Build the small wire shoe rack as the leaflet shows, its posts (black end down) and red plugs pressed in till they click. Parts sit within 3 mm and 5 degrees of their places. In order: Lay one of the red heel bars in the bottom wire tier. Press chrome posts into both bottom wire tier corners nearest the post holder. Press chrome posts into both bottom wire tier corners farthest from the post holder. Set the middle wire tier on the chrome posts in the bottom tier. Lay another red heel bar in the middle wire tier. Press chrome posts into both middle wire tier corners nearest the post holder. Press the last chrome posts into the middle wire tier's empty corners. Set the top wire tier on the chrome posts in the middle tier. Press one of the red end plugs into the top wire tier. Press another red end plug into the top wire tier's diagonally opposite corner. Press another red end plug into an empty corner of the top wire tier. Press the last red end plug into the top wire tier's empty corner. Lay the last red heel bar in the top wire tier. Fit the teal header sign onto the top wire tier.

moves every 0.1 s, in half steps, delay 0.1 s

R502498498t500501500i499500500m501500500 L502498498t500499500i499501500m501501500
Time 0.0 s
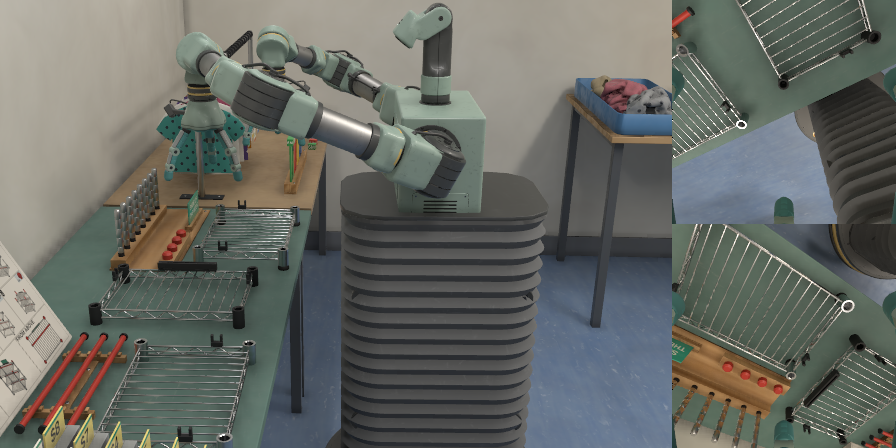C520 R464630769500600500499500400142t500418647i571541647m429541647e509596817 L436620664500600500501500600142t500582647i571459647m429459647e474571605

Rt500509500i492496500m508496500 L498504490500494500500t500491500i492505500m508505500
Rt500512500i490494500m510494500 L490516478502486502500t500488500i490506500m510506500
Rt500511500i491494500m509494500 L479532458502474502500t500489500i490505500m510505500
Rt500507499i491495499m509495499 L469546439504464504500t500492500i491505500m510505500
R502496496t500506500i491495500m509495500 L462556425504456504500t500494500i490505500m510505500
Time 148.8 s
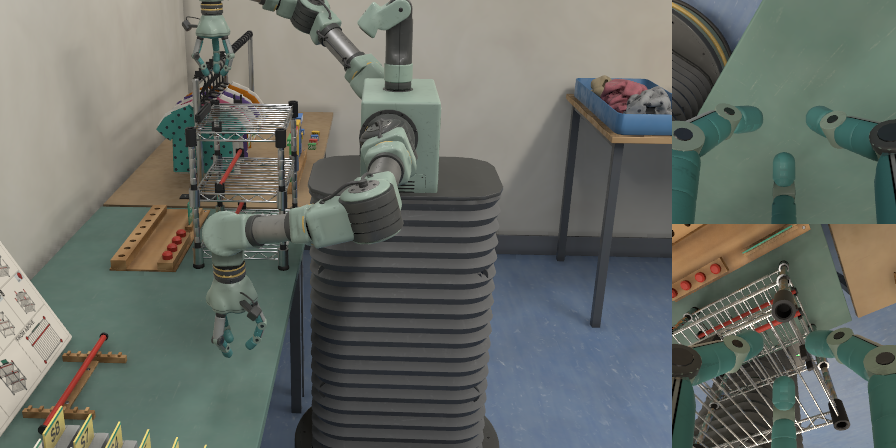C520 R420595816501600500585500553036t500474647i522513647m477513647e486557826 L457688598502599511456511411037t500527647i522487647m477487647e521610571

hold
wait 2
L502496502
L502496504
R502500504 L500494506
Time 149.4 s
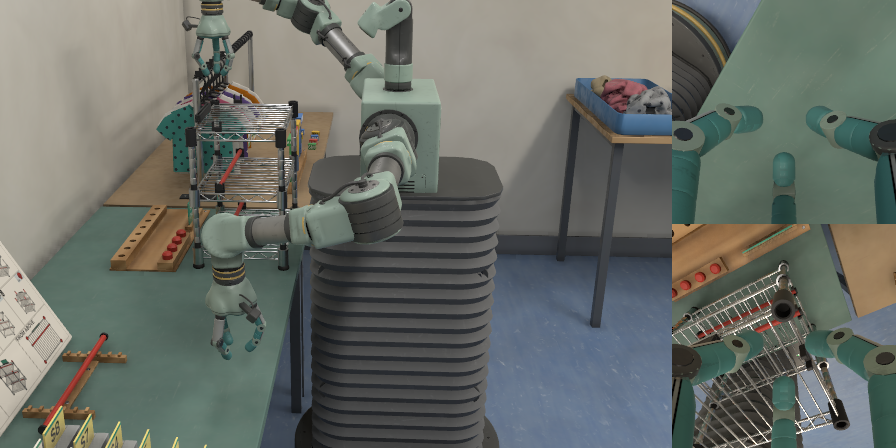C520 R420595816501600500585500553036t500474647i522513647m477513647e487557826 L457688598502599511456510411037t500527647i522487647m477487647e520610571

hold
hold
hold
R504498502
hold
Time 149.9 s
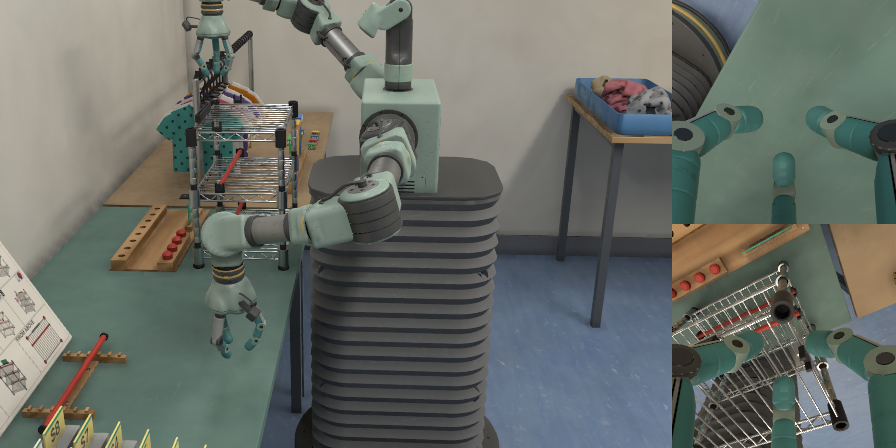C520 R420595816501600500585500553036t500474647i522513647m477513647e487557826 L456688598501599511456510411037t500527647i522487647m477487647e520610571

hold
B500501496
B500501488
B499502478
B499503469
R504498502500500502500 B499504461
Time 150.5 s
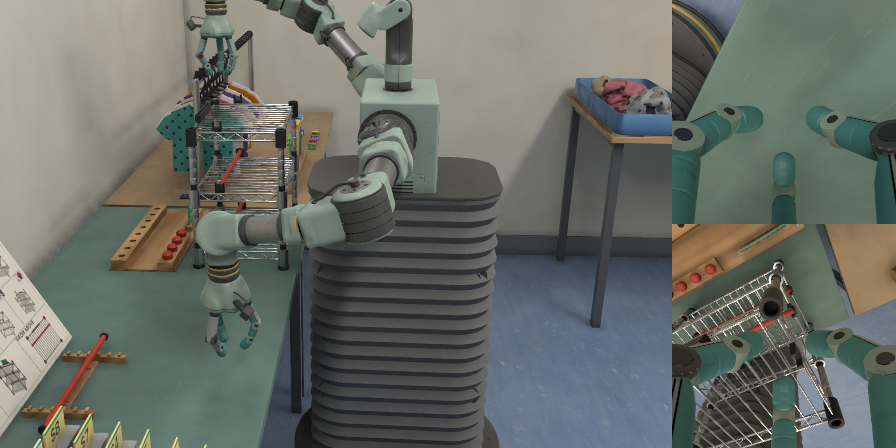C520 R424595821501600500587500550036t500474647i522513647m477513647e493557829 L452688602502599511453510413037t500527647i522487647m477487647e513610572

B500505453
B499506445
B499507438
R502498502 B499507431
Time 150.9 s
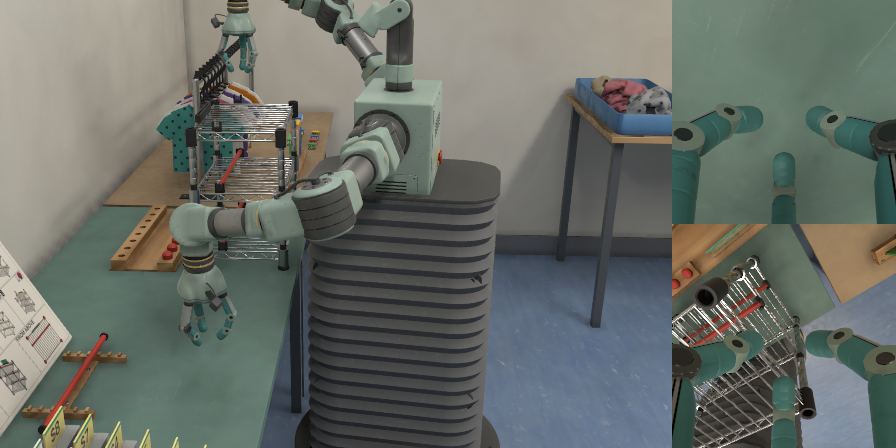C520 R440595834500600500593500537036t500474647i522513647m477513647e511557833 L437688614503599510441510420037t500527647i522487647m477487647e492610576

B499507426
B499508421
B499508418
B499509415
